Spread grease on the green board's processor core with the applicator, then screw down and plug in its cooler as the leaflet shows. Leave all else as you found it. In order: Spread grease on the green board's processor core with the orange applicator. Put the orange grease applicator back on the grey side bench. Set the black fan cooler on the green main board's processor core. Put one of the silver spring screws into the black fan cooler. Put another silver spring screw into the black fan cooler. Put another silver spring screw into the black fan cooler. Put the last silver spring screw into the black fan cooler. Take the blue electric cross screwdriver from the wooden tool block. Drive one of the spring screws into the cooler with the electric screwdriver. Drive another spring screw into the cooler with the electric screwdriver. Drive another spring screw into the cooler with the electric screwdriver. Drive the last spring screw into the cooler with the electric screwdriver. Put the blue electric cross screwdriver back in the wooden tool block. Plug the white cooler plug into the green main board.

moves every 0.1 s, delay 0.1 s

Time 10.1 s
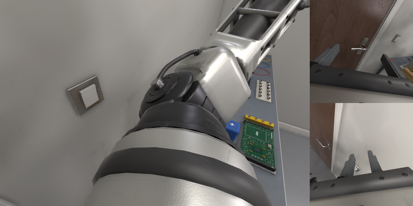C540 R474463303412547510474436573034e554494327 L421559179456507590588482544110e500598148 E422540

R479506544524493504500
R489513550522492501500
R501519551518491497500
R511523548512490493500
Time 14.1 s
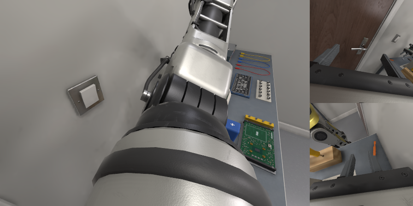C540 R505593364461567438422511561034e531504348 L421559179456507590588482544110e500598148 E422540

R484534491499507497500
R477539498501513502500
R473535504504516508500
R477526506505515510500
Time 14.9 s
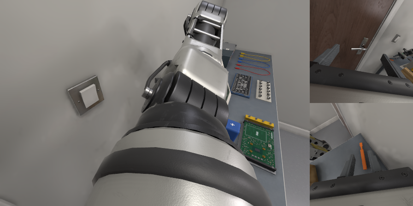C540 R492612364439565455441500580034e531515352 L421559179456507590588482544110e500598148 E422540

hold
hold
R498505498
R496512496
R494519495500500501500
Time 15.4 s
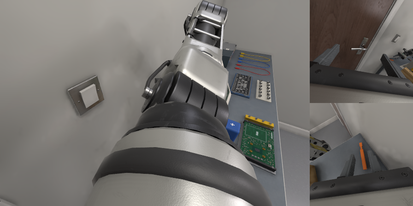C540 R491613364439565455441500580034e530516352 L421559179456507590588482544110e500598148 E422540

R493522495
R494520495
R495515497
R497509499
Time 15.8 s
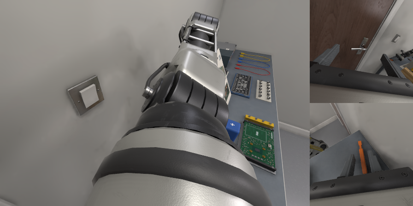C540 R489622361438564455440500580034e528523354 L421559179456507590588482544110e500598148 E422540

hold
hold
hold
R500500499500499500466
hold
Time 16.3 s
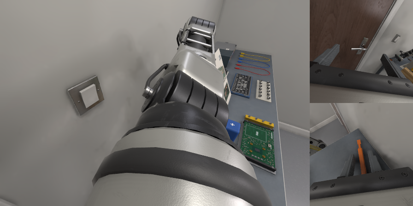C540 R488623361438564455440499580034e527523354 L421559179456507590588482544110e500598148 E422540

hold
hold
R500496500
R500486501500501500500
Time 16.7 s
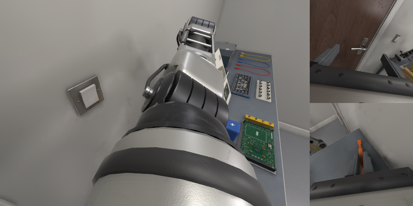C540 R488623361439564454440500580011e527523354 L421559179456507590588482544110e500598148 E422540

R502473502500500500500
R506460503499497499500
R511452503498494497500
R518450505497491496500
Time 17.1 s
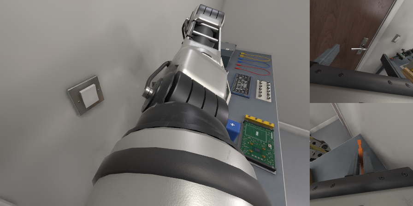C540 R490610362441565453438501579011e532511350 L421559179456507590588482544110e500598148 E422540

R524452507497488496500
R529456509497488498500e499481493
R532458511498488501500
R532458514502486504500
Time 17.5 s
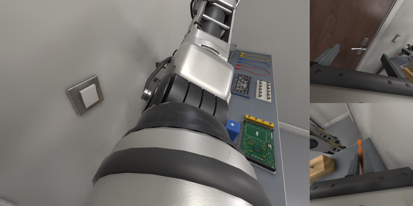C540 R500590365452566442427506568011e533502347 L421559179456507590588482544110e500598148 E422540

R527457515506484506500
R514454511511483504500
R501452504515483500500
R491451497517486498500
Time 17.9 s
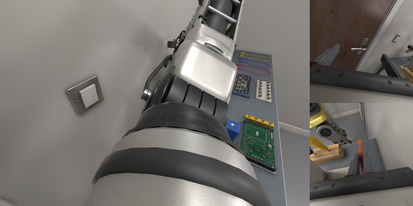C540 R509571370462570440413495549011e535493341 L421559179456507590588482544110e500598148 E422540

R485453491517490498500e509462465
R482456486518493498500e521470459
R481460483519496499500e531483458
R483468482517499500500e544505466
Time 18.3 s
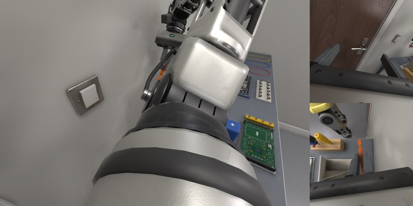C540 R503552366473586456406488533011e542480324 L421559179456507590588482544110e500598148 E422540

R485475483515500500500e550528479
R486478483514501500500e546539488
R485477478517504500500e540544490
R484475474521506501500e533542491
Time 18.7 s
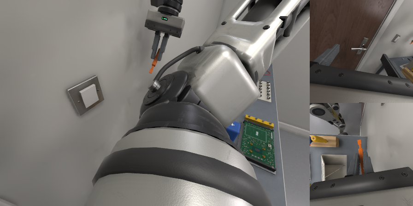C540 R496541358473594477407481530011e562494317 L421559179456507590588482544110e500598148 E422540

R488480477519506501500e521531494
R492487484513505501500e511518497
R495494492
hold
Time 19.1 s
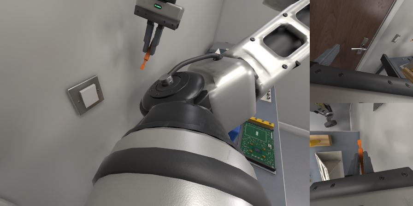C540 R492533350471596503409472531011e568502315 L421559179456507590588482544110e500598148 E422540

R500500500500500500500
hold
hold
B500500499
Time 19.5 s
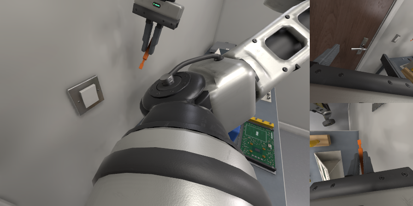C540 R492533350471596504409472531011e568502315 L421559179456507590588482544110e500598148 E422540

B498500492
B494500479
B489500464
R502500500 L501499501 B485501451
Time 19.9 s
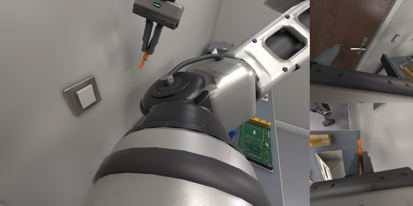C540 R492533350472596503409472531011e570502314 L421559179456507590588482544110e500598148 E422540

B483501440
R501500500 L500500500 B481501432
R501500500 B480501427
L500500500 B479502426
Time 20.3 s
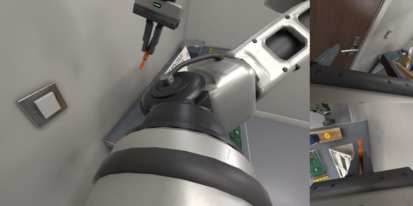C540 R492533350471596503409472531011e572503313 L421559179456507590588482544110e499598148 E422540

L500500500 B480502429
B481501435
B484501443
L500500500 B487500455
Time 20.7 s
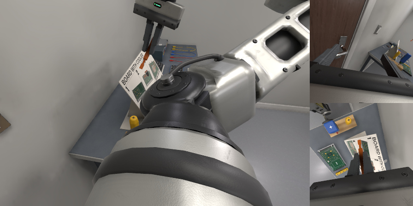C540 R492533350471596503409472531011e570503313 L421559179456507590588482544110e499598148 E422540

B491500469
R498500500 B496500484
R497500500 L500500499 B498500497
B497500505
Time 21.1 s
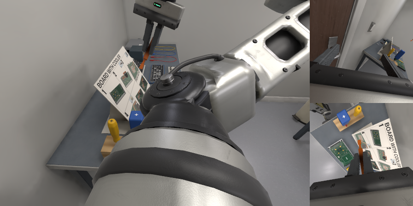C540 R492533350471596503409472531011e567502315 L421559179456507590588482544110e500598148 E422540

B494500511
B491500515
B487500520
B484500525
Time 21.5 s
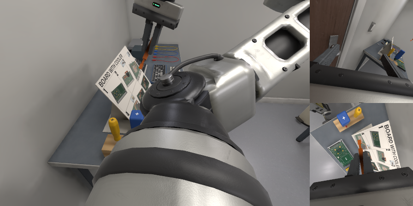C540 R491533350471596503409472531011e568502315 L421559179456507590588482544110e501598148 E422540

L501500499 B481499530
R500500500 B478499535
B475499540
B472499545
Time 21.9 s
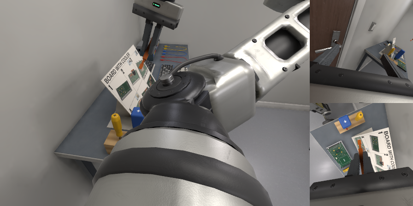C540 R491533350471596503409472531011e568502316 L421559179456507590588482544110e503598147 E422540

R500500499 B469499549
B467499553
B465498556
B462498560
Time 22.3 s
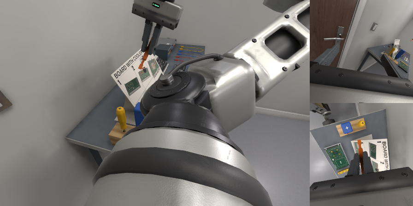C540 R491533349471596503409472531011e567502316 L421559179456507590588482544110e504598148 E422540

B459497564
R500500500500499501500 B457497568
B456497572
L500500500 B454497574
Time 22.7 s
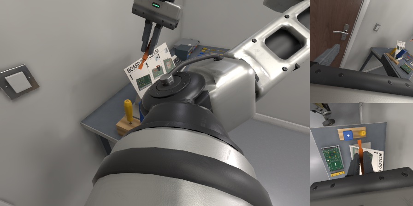C540 R491533349471596503409471530011e567503317 L421559179456507590588482544110e505598147 E422540

B452497577
B451496579
B449496581
B448496583
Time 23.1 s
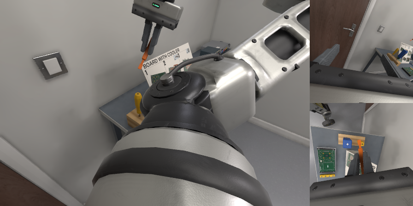C540 R491533349471596503409471530011e568503317 L421559178456507590588482544110e505598147 E422540

B447496585
B447496586
B446496587
B445495588
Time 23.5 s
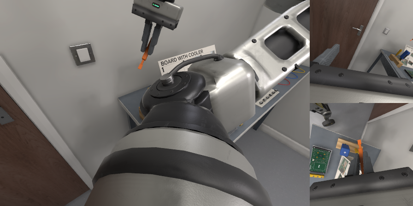C540 R491533349471596503409471530011e567503317 L421559178456507590588482544110e506598147 E422540

B444495589
B445496589
B445496588
B445495588
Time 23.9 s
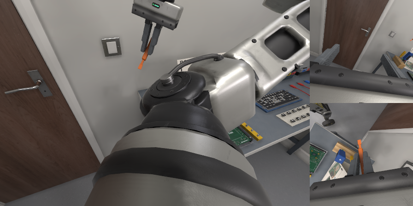C540 R491533349471596503409471530011e567503317 L421559178456507590588482544110e505598147 E422540

B446495587
B447496586
B447496585
B448496584
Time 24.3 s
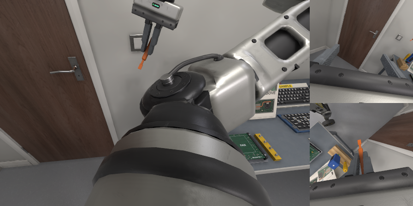C540 R491533349471596503409471530011e568503317 L421559178456507590588482544110e505598147 E422540

B449496581
B451497579
B452497576
B454497574
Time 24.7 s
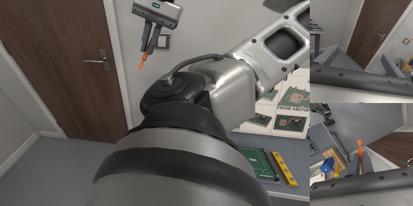C540 R491533349471596503409471530011e567503316 L421559178456507590588482544110e505598147 E422540

B456497571
B458497568
B460497564
B462498560
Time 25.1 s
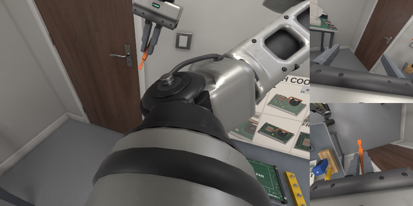C540 R491533349471596503409471530011e568503316 L421559178456507590588482544110e504598148 E422540

L500500501 B465499557
R500500500 B467499553
B470498549
R501500501 B472499544
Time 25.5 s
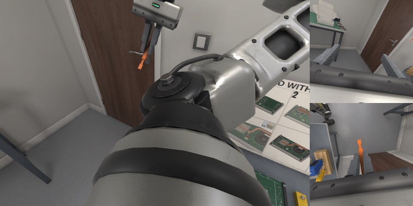C540 R491533349471596503409471530011e568503316 L421559179456507590588482544110e503598148 E422540

B475499539
B478499534
B482499530
B485500525
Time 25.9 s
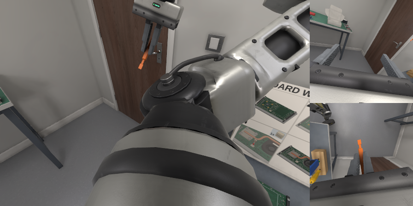C540 R491533350471596503409471530011e567503316 L421559179456507590588482544110e502598148 E422540

L499500501 B487500520
B490500515
R501500500500501500500 B494500510
B497500505
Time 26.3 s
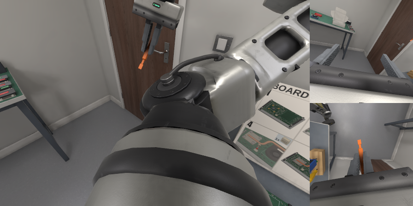C540 R491533350471596503409471530011e567503315 L421559179456507590588482544110e500598148 E422540

B499500499
B498500492
B495500484
B491500476
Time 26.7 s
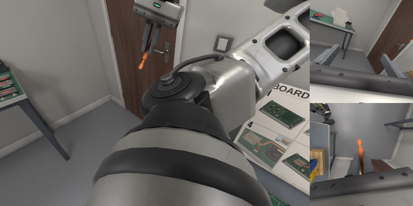C540 R491533350471596503409471531011e569503314 L421559179456507590588482544110e500598148 E422540

R502500500 B489500468
L500500501 B487501461
B485501455
B482501448
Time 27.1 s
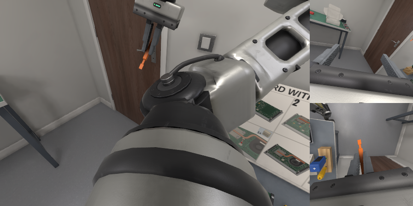C540 R492533350471596503409471531011e570503313 L421559179456507590588482544110e499598148 E422540

B480501442
R501500500 B479501437
B477501432
B476502427
